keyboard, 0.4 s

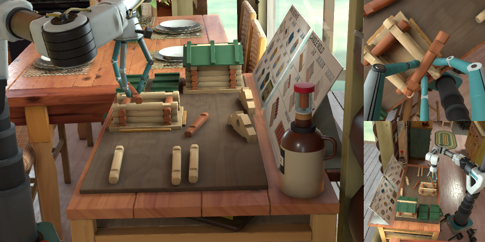R -160 498 1591, 1 100 1, -95 1 -30, 31, tips 0 -16 201, 21 13 199, -21 13 199. Base. Camera 620, -2 35 94, 100 4 0

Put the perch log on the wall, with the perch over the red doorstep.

> a18 f9 w34 e14 x14
